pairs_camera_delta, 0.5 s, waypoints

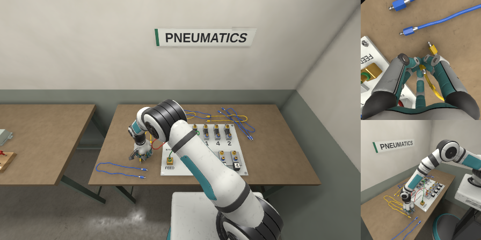R -224 232 963, 2 72 69, -18 -68 71, 11, tips 0 -10 144, 10 -2 145, 10 10 145, -11 12 144, -10 -3 145. Base. Camera 933, 0 -64 -77

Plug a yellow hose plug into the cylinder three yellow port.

position x=+0 y=-19 z=-23 grip=+5 thumb thumb_x=+1 thumb_y=+20 thumb_z=-15 index index_x=-33 index_y=+8 index_z=-28 middle middle_x=-25 middle_y=-24 middle_z=-28 ring ring_x=+24 ring_y=-23 ring_z=-26 little little_x=+35 little_y=+7 little_z=-31 | base forward=+0 left=+0 turn_left=+0.0
